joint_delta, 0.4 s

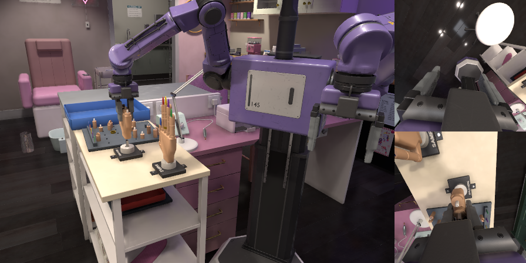R joints 148 -13 -50 116 57 -68 -107, 374 -466 154, 0 0 -100, 86 -51 -1, 29. L joints 151 36 34 96 -16 -95 60, 504 248 244, 0 0 -100, 0 -100 0, 94. Torso joints 734. Base. Camera 1115 268 475, -81 -47 -35, -51 86 2

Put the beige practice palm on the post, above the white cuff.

R496503502500500506497472 B500500500
